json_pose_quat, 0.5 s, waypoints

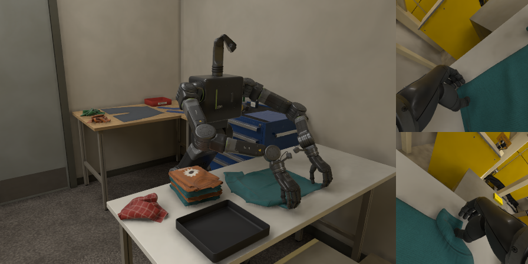R 628 -102 829, -1 0 -100, 100 0 -1, 32, tips 15 23 124, 21 70 125, 4 70 125, -13 71 122, -28 73 109. L 587 181 822, -1 0 -100, -100 -1 1, 36, tips 15 -21 124, 21 -72 125, 4 -72 125, -13 -73 122, -28 -74 110. Base. Camera 1303 -1098 1482, -77 57 -29, 59 81 2
{"right": {"position": [0.628, -0.102, 0.829], "rotation": [0.003, -0.706, -0.708, 0.001], "gripper": 0.032, "thumb": [0.015, 0.023, 0.124], "index": [0.021, 0.070, 0.125], "middle": [0.004, 0.070, 0.125], "ring": [-0.013, 0.071, 0.122], "little": [-0.028, 0.073, 0.109]}, "left": {"position": [0.587, 0.181, 0.822], "rotation": [0.001, 0.709, -0.705, -0.004], "gripper": 0.036, "thumb": [0.015, -0.021, 0.124], "index": [0.021, -0.072, 0.125], "middle": [0.004, -0.072, 0.125], "ring": [-0.013, -0.073, 0.122], "little": [-0.028, -0.074, 0.110]}, "base": [0.000, 0.000, 0.000]}

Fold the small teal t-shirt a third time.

{"right": {"position": [0.627, -0.102, 0.812], "rotation": [0.002, -0.706, -0.708, 0.000], "thumb": [0.015, 0.024, 0.124]}, "left": {"position": [0.586, 0.181, 0.813], "rotation": [0.000, 0.709, -0.705, -0.003], "thumb": [0.015, -0.022, 0.124], "ring": [-0.013, -0.072, 0.122]}}
